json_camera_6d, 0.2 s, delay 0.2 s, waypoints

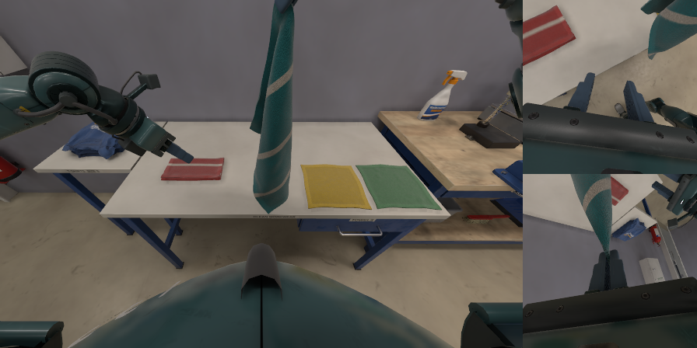R 39 -272 273, -57 19 79, -62 52 -58, 4. L -193 -50 418, 32 34 89, 76 46 -45, 44. Base. Head 0 46. Camera 1437, 0 -70 -72
{"right": {"position": [0.039, -0.272, 0.273], "rotation": [0.528, 0.830, 0.178, -0.625, 0.522, -0.580], "gripper": 0.004}, "left": {"position": [-0.193, -0.050, 0.418], "rotation": [0.560, -0.821, 0.110, 0.765, 0.462, -0.449], "gripper": 0.044}, "base": [0.000, 0.000, 0.000], "head": [0.001, 0.798]}

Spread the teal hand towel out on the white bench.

{"right": {"position": [0.038, -0.272, 0.273], "rotation": [0.525, 0.833, 0.176, -0.626, 0.518, -0.583], "gripper": 0.006}, "left": {"position": [-0.193, -0.050, 0.419], "rotation": [0.564, -0.819, 0.106, 0.761, 0.466, -0.451], "gripper": 0.044}, "base": [0.000, 0.000, 0.000], "head": [-0.001, 0.798]}
